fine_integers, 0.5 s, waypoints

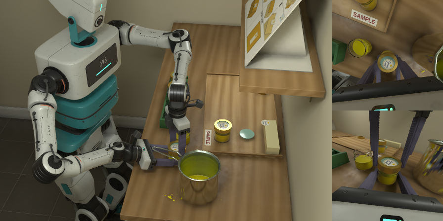R 486 -28 21, 67 66 -34, 70 -71 0, 65. L 485 -29 71, 0 0 -100, 78 -63 0, 70. Base. Camera 1087 -1220 1290, -38 69 -61, 88 47 -1
48622,-2798,2138,-20971,-8570,-14669,6511,48497,-2886,7061,28345,13493,0,7044,0,0,0

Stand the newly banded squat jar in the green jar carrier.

48608,-2754,2148,-20961,-8641,-14670,5400,48503,-2887,7054,29824,9803,-4,6071,0,-1,-2
